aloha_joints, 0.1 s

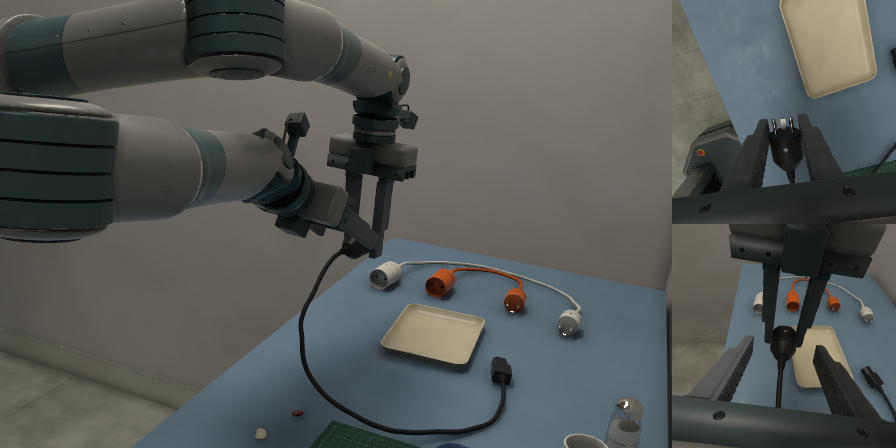R joints 91 -11 -101 83 -120 25 37, 540 427 1002, 16 84 -53, 98 -19 0, 75. L joints 104 -14 104 101 78 79 -5, 552 486 965, -1 -3 -100, 98 -20 0, 36. Torso joints 686. Camera 857 -525 1330, -31 90 -30, 93 35 7
[1.819, -0.239, 1.824, 1.762, 1.363, 1.373, -0.094, 0.28, 1.587, -0.200, -1.757, 1.448, -2.087, 0.441, 0.654, 0.58, 0.686]

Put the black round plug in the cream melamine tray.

[1.857, -0.224, 1.874, 1.758, 1.330, 1.327, -0.084, 0.20, 1.601, -0.183, -1.752, 1.481, -2.091, 0.454, 0.669, 0.58, 0.686]
